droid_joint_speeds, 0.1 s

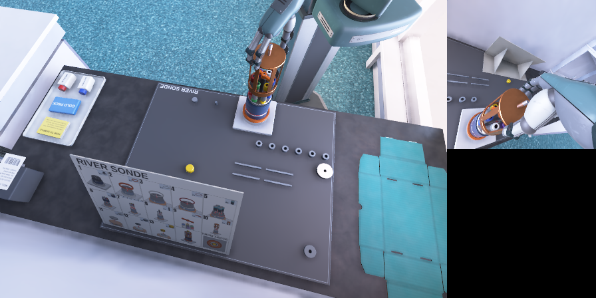R joints 67 -5 127 21 0, 242 -400 321, 0 0 -100, 39 -92 0, 81, tips 15 0 124, 24 96 125, 6 96 125. Torso joints 612. Base. Camera 621 -610 732, -35 7 -93, 25 97 -2

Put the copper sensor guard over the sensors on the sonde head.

[0.00, 0.21, 0.16, -0.36, 0.00, 0.32, 0.000, 0.000, 0.000, 0.000, 0.000, 0.000, 0.000, 0.000, 0.000, 0.000, 0.000, 0.000, 0.00]
